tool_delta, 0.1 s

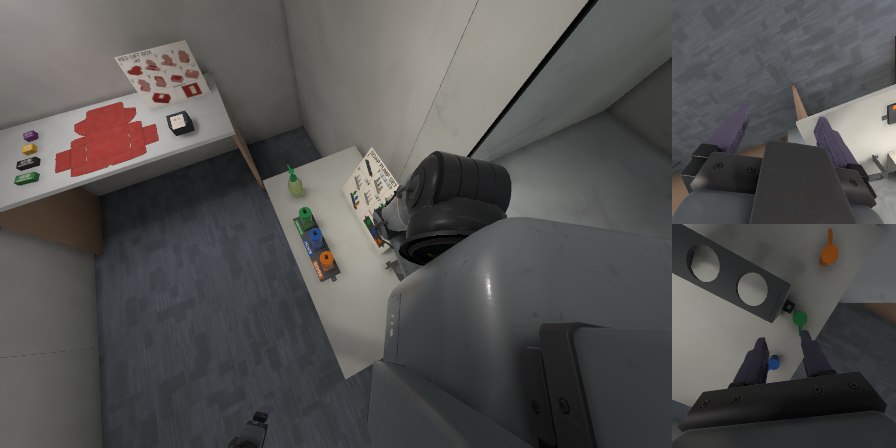R 326 949 16, 8 98 17, 89 1 -45, 46. L -193 758 -263, 0 100 0, 18 0 98, 94. Base. Head -80 66. Camera 1072, 0 91 41, 100 0 0

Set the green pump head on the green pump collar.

R492522529501501489500 L500500500 B500500500 E501500
